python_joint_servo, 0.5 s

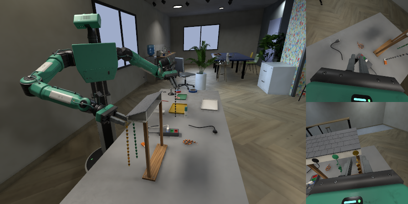R joints 73 23 -91 70 45 -5 -147, 830 7 1100, 68 68 -28, 71 -70 1, 32. L joints -7 57 16 126 -133 76 25, 527 479 1128, 67 4 -74, 6 -100 0, 14. Torso joints 794. Base. Camera 1486 -134 1433, -86 38 -35, 42 91 -5
right.servo_j([1.280, 0.406, -1.591, 1.216, 0.780, -0.080, -2.561])
right.gripper.move(0.032)
left.servo_j([-0.121, 0.994, 0.281, 2.194, -2.320, 1.321, 0.444])
left.gripper.move(0.014)
torso.move(0.794)
base.move(0.000, 0.000, 0.000)

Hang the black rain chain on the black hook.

right.servo_j([1.260, 0.440, -1.562, 1.264, 0.757, -0.100, -2.562])
left.servo_j([-0.121, 0.994, 0.281, 2.195, -2.320, 1.322, 0.445])
left.gripper.move(0.008)
